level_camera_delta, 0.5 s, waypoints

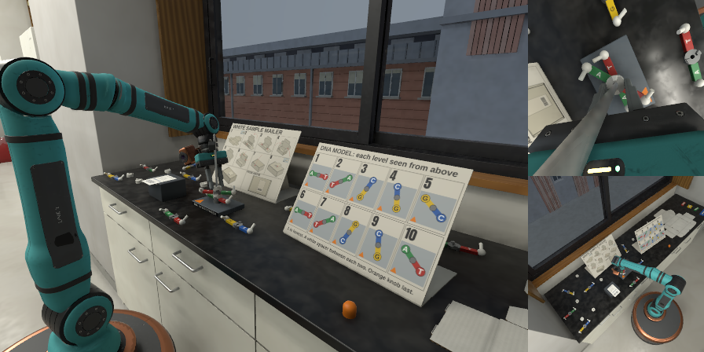R -178 345 1053, 19 93 -31, -85 0 -52, 29. Base. Camera 1231, 0 28 96, 100 1 0

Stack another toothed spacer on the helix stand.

R500504500500500500517 B499500500
